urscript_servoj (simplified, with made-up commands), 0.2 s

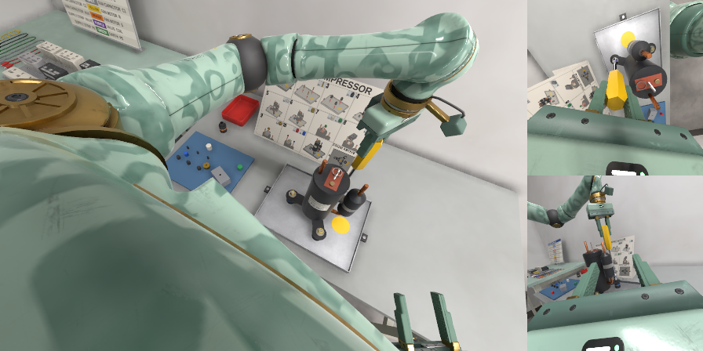R joints -34 11 3 113 150 -62 74, 293 -162 215, 68 69 25, 71 -70 1, 60. L joints 77 21 -70 94 122 -132 -169, 468 80 298, 0 0 -100, -96 27 0, 28. Torso joints 404. Base. Head 44 59. Camera 94 47 665, 37 36 -86, 69 -72 0
right: servoj([-0.5902, 0.2007, 0.0605, 1.9667, 2.6265, -1.0811, 1.2901])
right: rq_move(116)
left: servoj([1.3385, 0.3730, -1.2197, 1.6489, 2.1312, -2.2975, -2.9563])
left: rq_move(189)
set_torso([0.404])
set_base([0.000, 0.000, 0.0000])
set_head([0.7683, 1.0303])

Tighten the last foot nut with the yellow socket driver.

left: servoj([1.3398, 0.3727, -1.2201, 1.6500, 2.1321, -2.2973, -2.9536])
left: rq_move(199)
set_base([0.000, 0.000, -0.0004])
set_head([0.7658, 1.0294])
